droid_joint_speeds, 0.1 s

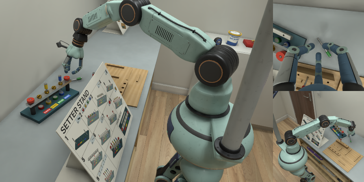R joints 27 65 53 23 51 73, 664 -259 77, 27 18 -95, -35 -90 -27, 26, tips 0 -21 147, 18 10 147, -18 10 147. Torso joints 317. Base. Camera 172 728 688, 10 -83 -56, -98 -18 10

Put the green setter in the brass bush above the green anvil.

[0.23, -0.01, 0.09, 0.67, 0.15, -0.27, 0.82, 0.000, 0.000, 0.000, 0.000, 0.000, 0.000, 0.000, 0.000, 0.000, 0.000, 0.000, 0.000, 0.00]
